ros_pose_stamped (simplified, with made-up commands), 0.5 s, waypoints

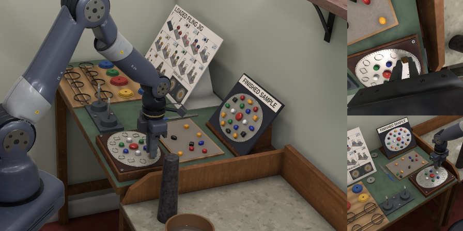R 426 -232 59, 0 0 -100, -69 -72 0, 19. Camera -943 -818 972, 83 32 -47, 39 -92 7
pose: {position: {x: 0.4258, y: -0.2322, z: 0.0591}, orientation: {x: -0.927, y: 0.374, z: 0.001, w: 0.000}}
gripper: {position: 0.0188}

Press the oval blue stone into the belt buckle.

pose: {position: {x: 0.5066, y: -0.2706, z: 0.0667}, orientation: {x: -0.949, y: 0.314, z: 0.002, w: 0.000}}
gripper: {position: 0.0238}
